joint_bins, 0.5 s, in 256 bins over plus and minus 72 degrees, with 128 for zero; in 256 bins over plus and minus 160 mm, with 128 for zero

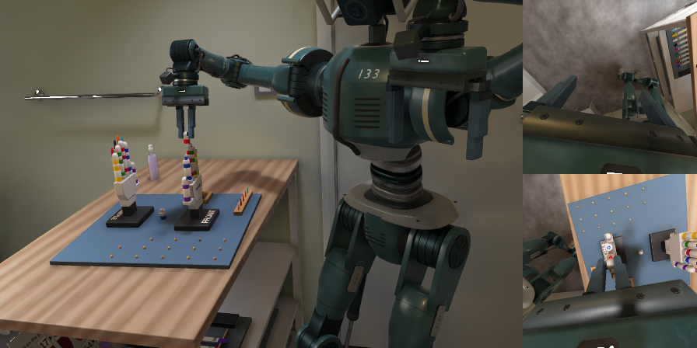R joints 103 90 -82 124 -76 91 -9, 353 -349 264, 20 19 -96, 71 -71 1, 15. L joints -3 120 23 105 124 -99 25, 352 386 373, 0 0 -100, 0 -100 0, 110. Torso joints 439. Base. Camera 891 771 552, -53 -78 -32, -81 58 -7

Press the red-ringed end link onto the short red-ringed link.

124 129 125 129 125 123 128 1 128 128 128 128 128 128 128 255 128 128 128 128
